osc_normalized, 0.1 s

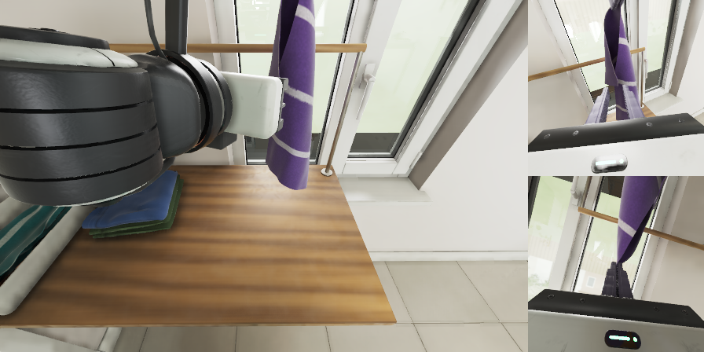R 569 -63 529, 96 -4 -28, 0 99 -14, 2. L 475 1 360, 91 -33 -25, -34 -94 0, 32. Base. Head 0 42. Camera 154 0 468, 74 0 -67, 0 -100 0

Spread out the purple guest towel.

[0.000, 0.000, 0.000, 0.000, 0.000, 0.000, 1.00, 0.000, 0.000, 0.000, 0.000, 0.000, 0.000, 0.50, 0.000, 0.000, 0.000, 0.000, 0.000]
